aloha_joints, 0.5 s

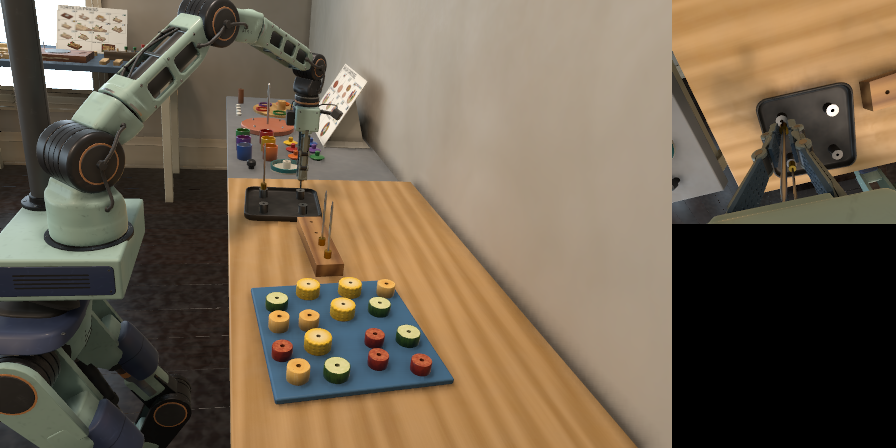R joints -44 48 1 66 -1 67 45, 473 436 88, 0 -1 -100, 0 -100 1, 15. Torso joints 344. Base. Camera 278 -940 578, 20 89 -42, 98 -17 9
[-0.767, 0.831, 0.020, 1.151, -0.020, 1.167, 0.790, 0.11, 0.344, 0.000, 0.000, 0.000]

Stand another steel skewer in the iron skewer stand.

[-0.770, 0.839, 0.022, 1.146, -0.019, 1.155, 0.793, 0.07, 0.344, 0.000, 0.000, 0.000]
